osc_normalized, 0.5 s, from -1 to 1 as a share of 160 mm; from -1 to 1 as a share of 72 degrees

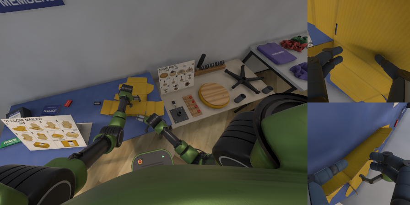R 425 26 74, 52 59 -61, 14 65 75, 42, tips 0 -30 129, 12 29 131, -12 29 131. L 609 52 37, 15 -41 -90, -10 90 -43, 69, tips 0 44 144, 12 -42 144, -12 -42 144. Base. Camera 91 -13 903, 48 -10 -87, -20 -98 0

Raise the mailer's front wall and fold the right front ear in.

[0.010, 0.008, -0.001, 0.000, 0.000, 0.000, 0.34, 0.000, 0.000, 0.000, 0.000, 0.000, 0.000, 0.000, 0.000, 0.000, 0.000, 0.000, 0.000, 0.000, 0.000, 0.000, -0.24, 0.000, -0.012, -0.003, 0.000, 0.000, 0.000, 0.000, 0.000, 0.000, 0.000, 0.000, 0.000]
